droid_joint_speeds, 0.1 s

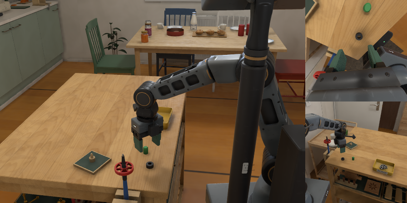R joints -68 14 104 0 61 -144, 222 399 968, 1 2 -100, 53 -85 -1, 60. Torso joints 410. Base. Camera -687 399 1579, 90 -2 -44, -4 -100 -2

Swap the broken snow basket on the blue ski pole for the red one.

[0.06, 0.14, 0.11, 0.02, -0.22, 0.01, 0.37, 0.001, 0.000, 0.000, 0.00]
